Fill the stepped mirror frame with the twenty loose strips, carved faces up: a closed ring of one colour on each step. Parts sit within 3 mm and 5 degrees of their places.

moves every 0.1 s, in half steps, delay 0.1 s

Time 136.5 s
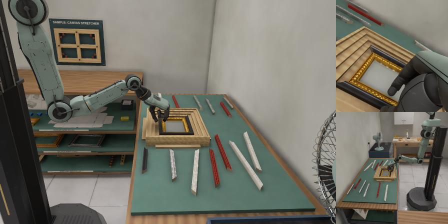C524 R496639532505598517600495504011t520534649i521577650m508552585r487549577e386610489

R500488493m500500503
R497478482
R491470457
R487466432497500501500
R484476411
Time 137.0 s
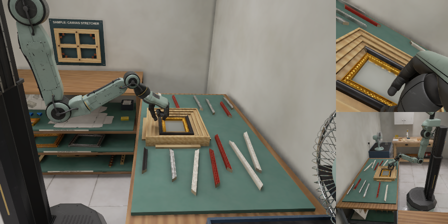C524 R494634525505598517600495504011t519535649i521577650m508552589r487549579e385610488

R482490398496500502500
R482496394495500501500
R482496394
R481498393496500502500
R481498393495500501500
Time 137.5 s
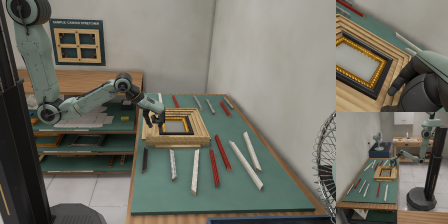C524 R489631497504599514600495504011t519535649i521577650m508552589r487549579e379610485

R482498394495500501500
R481498395
R483498396495500501500
R483502404
R489516426496500502500
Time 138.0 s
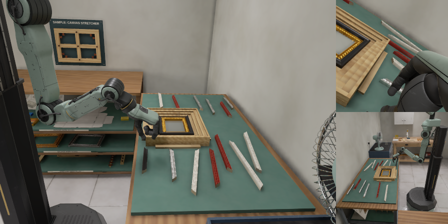C524 R484630468504599511600496505011t519535649i521577650m508552589r487549579e379610483

R492528448496500502500
R495526474
R498520492
hold
hold
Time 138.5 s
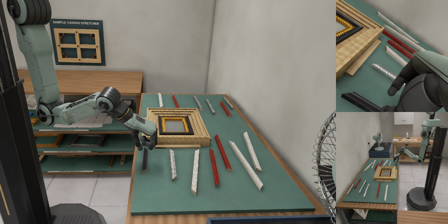C524 R483636458502600509600497505011t519535649i521577650m508552589r487549579e379610482

hold
R500514500
R500526500
R497532501
R498534499
R498534499
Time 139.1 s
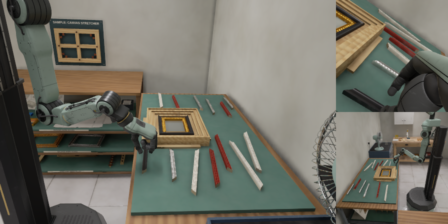C524 R482641458502600509600497505011t519535649i521577650m508552589r487549579e378611483

R498532499
R498524499
R498516499
R500506500
hold
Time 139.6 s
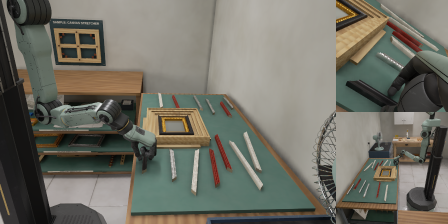C524 R482648458502600509600497505011t519535649i521577650m508552589r487549579e376611484

hold
R500500500t500502500i500498500
Rt500506500i500495500
Ri500495500
Rt500505500i500494500
Rt500501499i500498499
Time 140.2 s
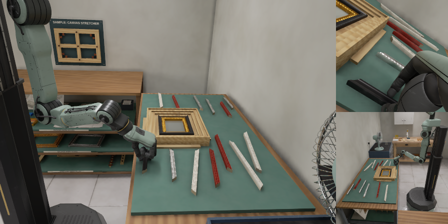C524 R482648458503600509600497505005t519539649i521574651m508552589r487549579e376611484

Rt500508497i501492497m500500499r500500499
Rt501514495i502486495m500500496r500500496
Rt502519494i503483494
Rm500500496r500500496
Rm500500496r500500497
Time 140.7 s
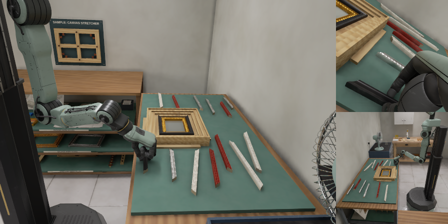C524 R482648458503600509600497505002t519540648i521572650m508552586r487549576e376611484

Rm500500496r500500497
Rt502517495m500500496r500501497
hold
R500498500m500500496r500501497
R500490500
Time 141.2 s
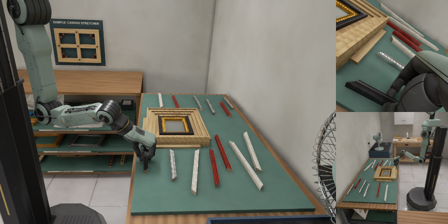C524 R482648458503600509600497505002t519541648i521572650m508552580r487550571e376611484

R500478500t503516495m500500497r500501497
R502456501m500501498
R504436505
R516432524500504500500m500501499r500501499
R530442544500508500500
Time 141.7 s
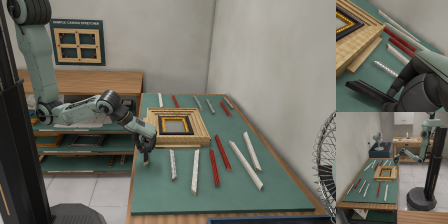C524 R484635460503600509600497503003t519541648i522572650m508553576r487551568e379610482

R546464567500514500500
R555486587500518500500
R555496594500522500500
R554498593500524500500
R549498593501526498500
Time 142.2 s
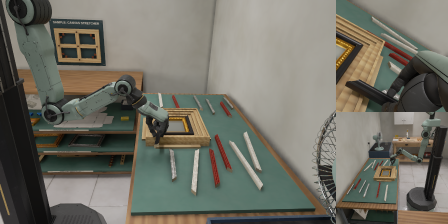C524 R496630480504600508599497488003t519541648i522572650m508554576r487551567e385610483

R545500595501530498500
R543500596501532498500
R539500598501536498500
R537500602501542498500
R532500606500546500500
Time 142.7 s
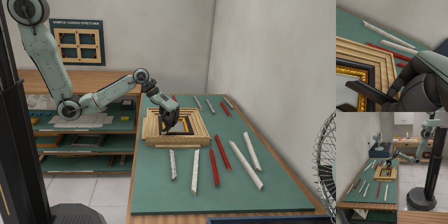C524 R508631506506600506590497457003t519541648i522572650m508554576r487551567e397608490

R528498605500548500500
R521498601501552498500
R516500598503554499500
R509498590502552501500
R504498579500548500500
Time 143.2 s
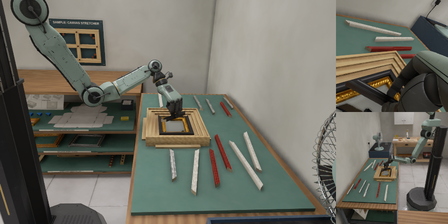C524 R514631534509600503560497420003t519541648i522572650m508554576r487551567e415599509

R502498571500544500500
R500500563500540500500
R496500556502538501500
R495500551502536501500
R496504545500534500500
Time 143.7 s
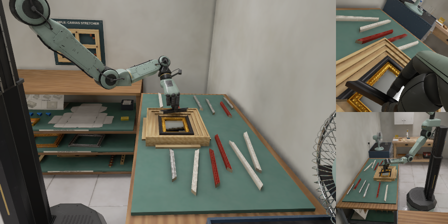C524 R514631554510600498520496402003t519541648i522572650m508554576r487551567e431580530

R496514537500528500500
R496522530502522501500
R497522521502516501500
R497518510502508501500
R496514502
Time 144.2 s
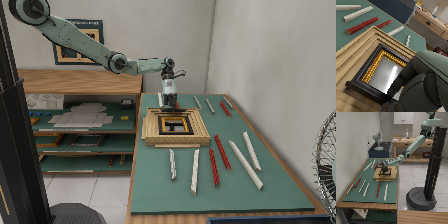C524 R513635561509599496501496400003t519541648i522572650m508554576r487551567e438567539

R500506500500500500500
R500500500
R500500500
hold
hold
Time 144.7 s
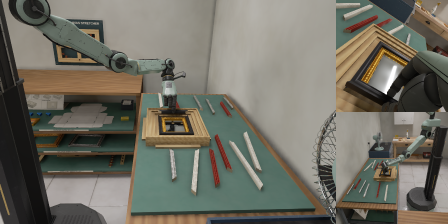C524 R513637561509600496501496400003t519541648i522572650m508554576r487551567e438566539

R501508498511498502500
R499516497518498501500
R499520497514498499500
R501518498509500501500
R499516497
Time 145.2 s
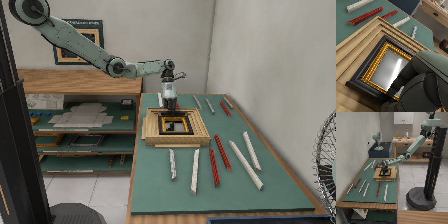C524 R513640561508599506502505400003t519541648i522572650m508554576r487551567e437571535

R502512497
R500508496
R500504496
Rt504517495
R499502495
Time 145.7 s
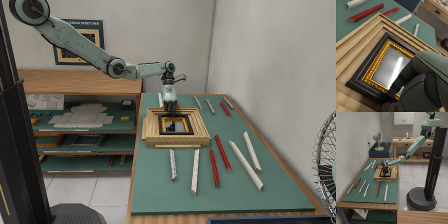C524 R513642560508599507502506400003t520541648i522572650m508554576r487551567e437572534

R500502496496500500500
R499502497489500498500
R497502501487500499500
R498502503488500500500
R501500503491500499500
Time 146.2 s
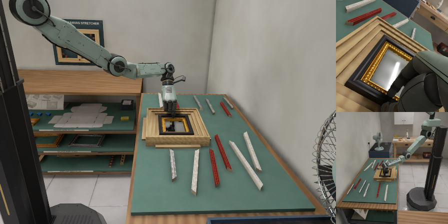C524 R513643559509600499502499400003t520541648i522572650m508554576r487551567e437569537

R502500501
R504500500
R504500500
R502500501498500499500
R499500502
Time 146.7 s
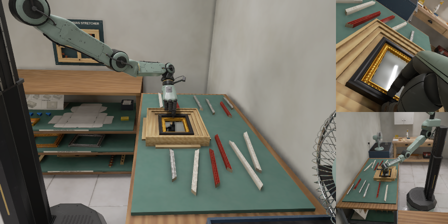C524 R513643560509600496502496400003t520541648i522572650m508554576r487551567e439565539

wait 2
Rt503513496i502488496
Rt501504499i501496499
Rt500499500i500501500
hold
Rt500499500
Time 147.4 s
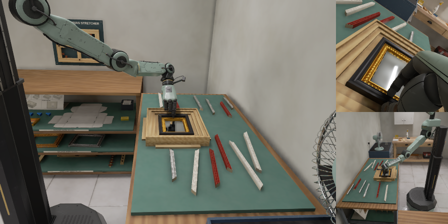C524 R513643560509599496502496400004t520540648i522574650m508554576r487551567e439564540

Rt500499500i500500499
Rt500496500i499502500
Rt500495500i499504500
Rt500495500
Rt500495500i500501500
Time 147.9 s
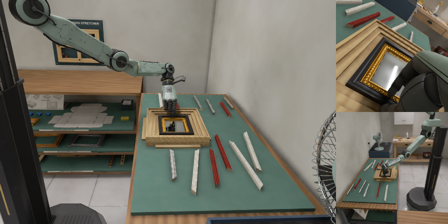C524 R513643560509599496502496400008t520538648i521577650m508554576r487551567e439564540

Ri500499500
R499498502
R499494502t500495501
R501488503
R499486502
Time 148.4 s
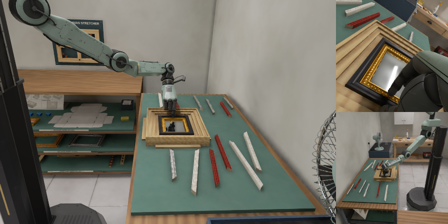C524 R513642560509599496502496400011t520535648i521577650m508554576r487551567e439565539

R498486499t500497501
R499490497t500500501m500500502r500499503
R501494498t500502500i500501500m500500505r500499506
R500498500m500497507r500499506
Rm499499508r500499507
